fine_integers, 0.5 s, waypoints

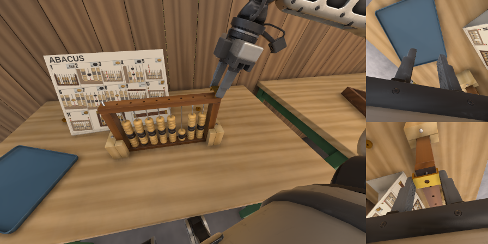R 368 -245 223, 6 25 -97, -97 23 0, 40. L 514 374 252, -1 0 -100, 45 -89 -1, 36. Base. Head -23 44. Camera 116 -32 396, 66 -28 -70, -39 -92 0
36828,-24477,22318,-18112,23003,2431,4043,51381,37413,25196,-30521,-7189,85,3636,0,0,0,-4002,7688

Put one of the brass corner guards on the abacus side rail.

36840,-24457,21171,-18096,23000,2443,3043,51357,37390,25212,-30520,-7190,85,3636,-9,0,-1,-3998,7688
